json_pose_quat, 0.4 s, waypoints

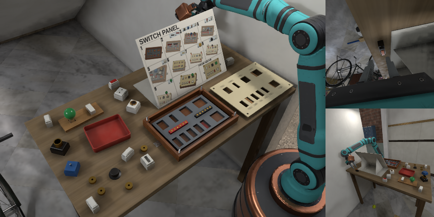R 760 -370 915, 26 50 -83, -88 47 1, 34. Base. Camera 459 853 1710, 23 -65 -72, -94 -35 2
{"arm": {"position": [0.760, -0.370, 0.915], "rotation": [0.250, -0.491, 0.821, 0.153], "gripper": 0.034}, "base": [0.000, 0.000, 0.000]}

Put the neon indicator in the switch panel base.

{"arm": {"position": [0.752, -0.355, 0.873], "rotation": [0.262, -0.493, 0.815, 0.157]}}
